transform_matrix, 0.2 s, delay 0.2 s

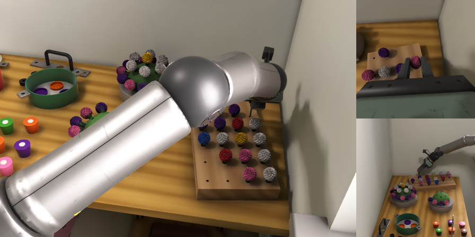R 699 -409 108, 71 4 -71, 5 -100 0, 24. Camera -218 -307 736, 78 9 -62, 14 -99 4
matrix: 0.707 0.053 0.705 0.699 0.039 -0.999 0.036 -0.409 0.706 0.003 -0.708 0.108; gripper: 0.024

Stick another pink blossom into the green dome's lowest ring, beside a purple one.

matrix: 0.827 0.029 0.561 0.683 0.022 -1.000 0.019 -0.371 0.561 -0.003 -0.828 0.160; gripper: 0.021
